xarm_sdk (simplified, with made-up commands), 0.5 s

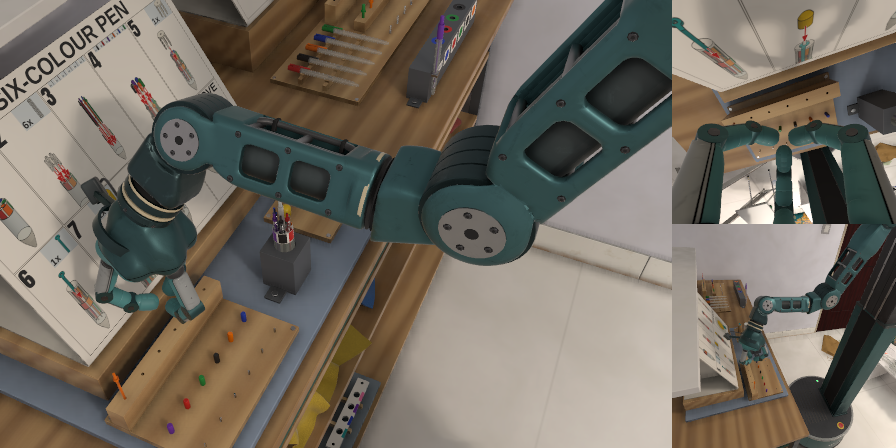R 534 89 129, 0 -1 -100, -71 -70 1, 13, tips 0 -15 136, 13 7 137, -13 7 137. Base. Camera 146 419 760, 32 -61 -73, -89 -46 0
arm.set_servo_cartesian([533.8, 89.4, 129.2, 179.6, -0.1, -45.3])
arm.set_gripper_position(75)
arm.move_thumb(0.0, -15.0, 136.4)
arm.move_index(12.8, 7.4, 136.7)
arm.move_middle(-12.8, 7.4, 136.9)
base.move(0.0, 0.0, 0.0)

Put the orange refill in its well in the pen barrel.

arm.set_servo_cartesian([537.0, 174.8, 119.1, 180.3, -0.1, -27.7])
arm.set_gripper_position(76)
arm.move_thumb(0.0, -15.2, 136.4)
arm.move_index(13.0, 7.2, 136.7)
arm.move_middle(-13.1, 7.2, 136.8)
